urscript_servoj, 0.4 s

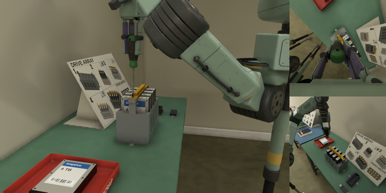R joints -51 118 53 99 52 115 -120, 592 -62 332, 2 -3 -100, 80 -60 3, 31. Torso joints 608. Base. Camera 406 682 385, 19 -95 -27, -98 -20 1
servoj([-0.8919, 2.0648, 0.9213, 1.7301, 0.9131, 2.0050, -2.0952])
rq_move(190)
set_torso([0.608])
set_base([0.000, 0.000, 0.0000])

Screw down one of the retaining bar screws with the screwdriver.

servoj([-0.8793, 2.0427, 0.9119, 1.7341, 0.9221, 2.0234, -1.1119])
rq_move(253)
set_base([0.000, 0.000, 0.0001])
